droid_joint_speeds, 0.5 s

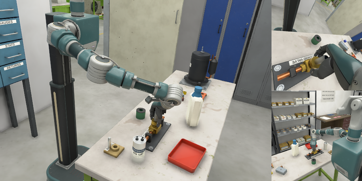R joints 77 23 -93 43 121 -91 -113, 593 -119 920, -1 -2 -100, -65 76 0, 45, tips 15 16 124, 24 76 125, 6 76 125, -10 43 56, -22 42 51. Torso joints 765. Base. Camera 854 -996 1525, -36 82 -44, 90 43 7

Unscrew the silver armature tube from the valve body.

[0.06, 0.66, -0.19, 1.13, -0.25, 1.46, 1.99, 0.45, 0.000, 0.000, 0.000, -0.002, 0.004, 0.000, 0.000, 0.002, 0.000, 0.000, -0.004, 0.011, 0.000, -0.002, 0.010, 0.000, 0.000, 0.000, 0.000]
